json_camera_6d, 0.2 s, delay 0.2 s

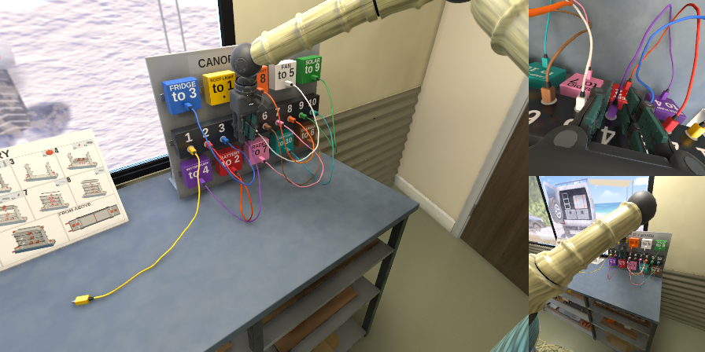R -63 -135 893, -7 74 66, -82 33 -46, 26. Camera 1439, -3 -84 -55
{"arm": {"position": [-0.063, -0.135, 0.893], "rotation": [0.561, 0.580, -0.591, -0.825, 0.330, -0.459], "gripper": 0.026}}

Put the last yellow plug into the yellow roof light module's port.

{"arm": {"position": [-0.038, -0.125, 0.814], "rotation": [0.593, 0.568, -0.570, -0.801, 0.347, -0.487], "gripper": 0.026}}
